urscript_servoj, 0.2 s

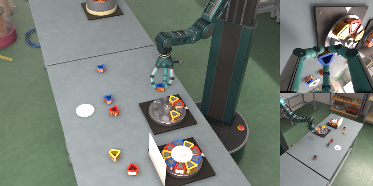R joints 25 26 78 -3 -113 -46, 530 -151 87, 47 24 -85, 82 24 52, 36, tips 0 -15 152, 13 7 152, -43 25 153. Torso joints 812. Base. Camera 1854 440 1296, -66 -36 -66, -49 87 0
servoj([0.4412, 0.4484, 1.3552, -0.0502, -1.9710, -0.7967])
rq_move(193)
set_thumb([0.000, -0.015, 0.152])
set_index([0.013, 0.007, 0.152])
set_middle([-0.043, 0.025, 0.153])
set_torso([0.812])
set_base([0.000, 0.000, 0.0000])

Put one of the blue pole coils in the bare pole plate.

servoj([0.3176, 0.4910, 1.3047, 0.0348, -1.9681, -0.4571])
rq_move(218)
set_thumb([0.000, -0.013, 0.151])
set_index([0.009, 0.006, 0.150])
set_middle([-0.027, 0.015, 0.151])
set_base([0.000, 0.000, 0.0002])
